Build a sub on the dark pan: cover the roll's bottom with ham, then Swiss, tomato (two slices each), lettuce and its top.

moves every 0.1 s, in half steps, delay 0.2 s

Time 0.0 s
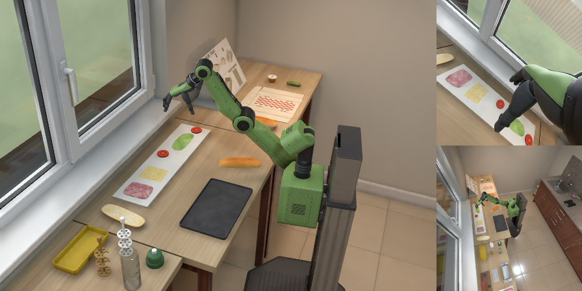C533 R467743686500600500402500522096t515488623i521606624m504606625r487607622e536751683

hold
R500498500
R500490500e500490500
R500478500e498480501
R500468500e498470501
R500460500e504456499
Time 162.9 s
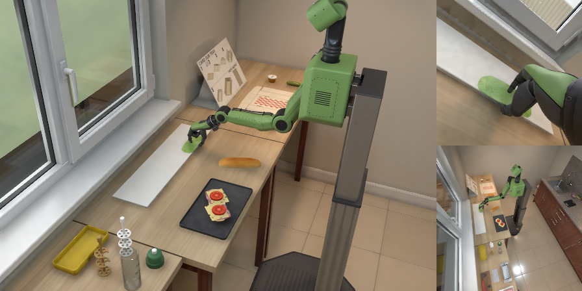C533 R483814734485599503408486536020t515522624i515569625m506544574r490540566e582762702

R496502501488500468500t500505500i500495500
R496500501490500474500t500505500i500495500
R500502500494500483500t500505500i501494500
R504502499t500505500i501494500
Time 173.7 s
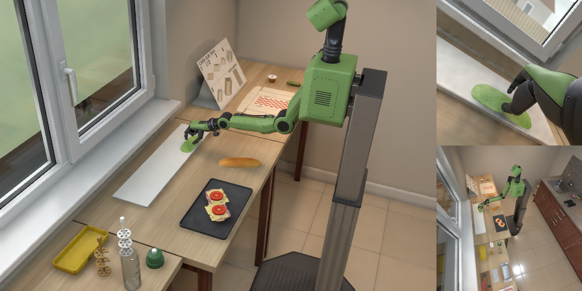C533 R477812736462592511415461534015t515527624i515568626m506544574r490540566e584763701

R522502490
R514502493t500494501
R507500497t499494501
R502496499
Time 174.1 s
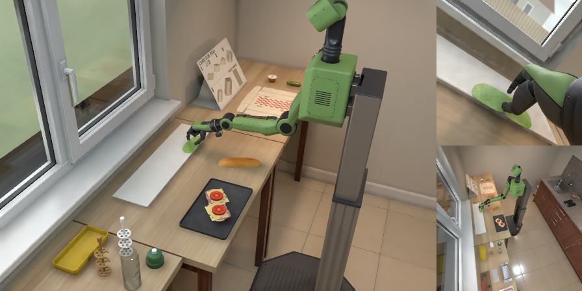C533 R480812735462592511415461534014t515528624i515568626m506544574r490540566e588765699

R506492498t499495501
R517486494
R531484486t500501500
R542496482t501503500
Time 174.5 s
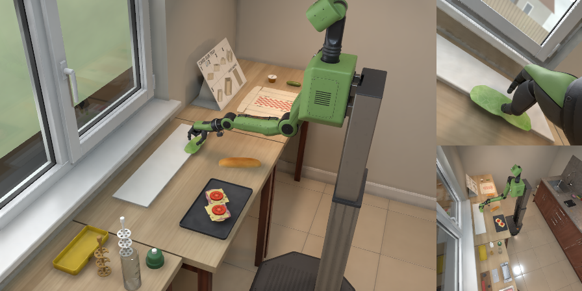C533 R481812735462592511415461534017t515524625i515568626m506544574r490540566e589766699

R542512480
R527524488
R507528495
R494522502
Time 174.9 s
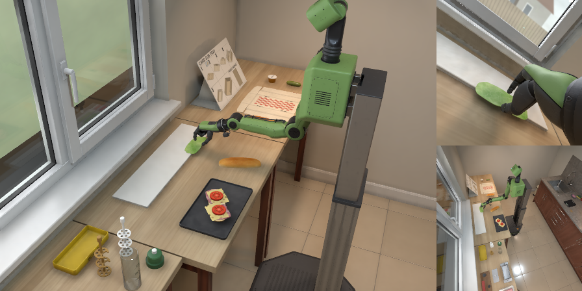C533 R488810732462592511415461534017t515524625i515568626m506544574r490540566e597769695

R491514504
R493504503
hold
Rt500500499
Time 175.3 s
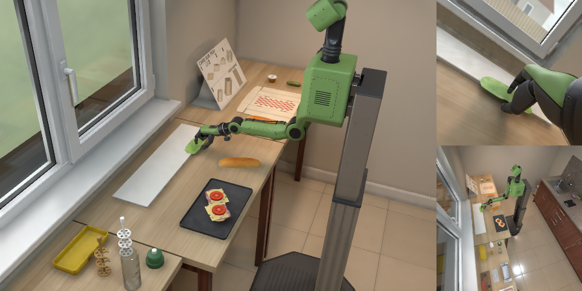C533 R489815731462592511415461534016t515525625i515568626m506544574r490540566e597769695

hold
hold
R498502501t499499500
R496504501
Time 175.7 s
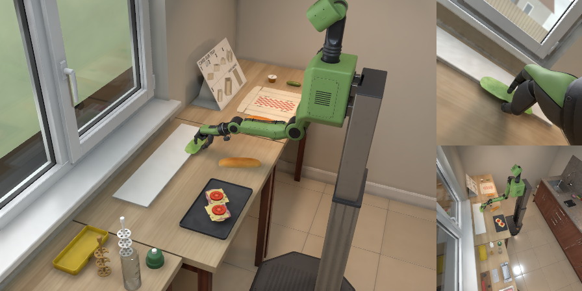C533 R489815731462592511415461534015t515526624i515568626m506544574r490540566e596768696

R491504504
R487504505
R486504507
R488502507
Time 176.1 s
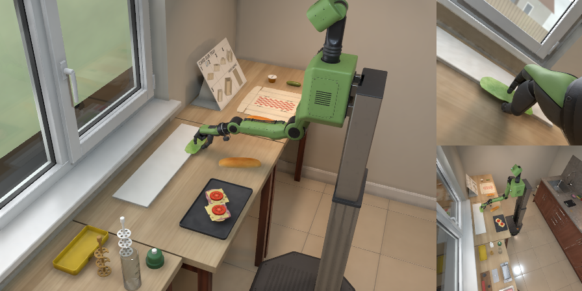C533 R488815731462592511415461534015t515526624i515568626m506544574r490540566e595768696

Rt500498501
R496502501
hold
hold
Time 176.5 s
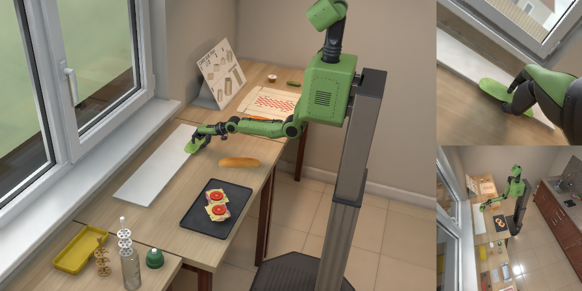C533 R486815732462592511415461534015t515526624i515568626m506544574r490540566e593767697

R502502499t500503501i500495500
R504502499t500505500i500494500
R506500498t500506500i500494500
R504498499t500506500i500493500
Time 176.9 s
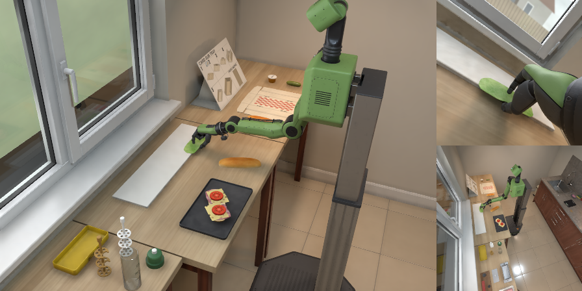C533 R486815732463592511415461534013t515527625i515566626m506544574r490540566e593767697

R504496499t500505500i501493500
R504496499t500505500i501493500
R506498498t500506500i501493500
R504496499t500506500i501493499
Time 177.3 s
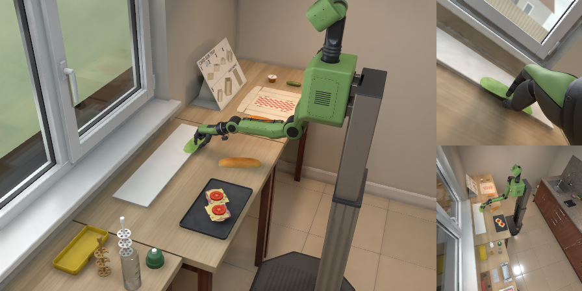C533 R487815732462592511415461534003t515533625i516559626m506544574r490540566e594768697

Rt500506500i501493499
R500498500t500507499i501494498
R500498500t500508499
R500496500t500507498
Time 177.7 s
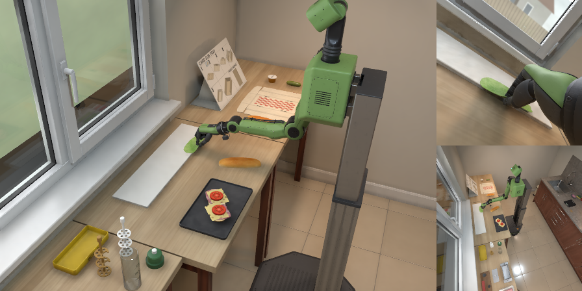C533 R487814732462592511415461534000t515538626i517553626m506544574r490540566e595768696

R498494501t501511497i501493498m500500497r500500498
R496490501499500498500r500500497
R493478503m500500497r500500497
R489468504499500496500m500500497r500500497
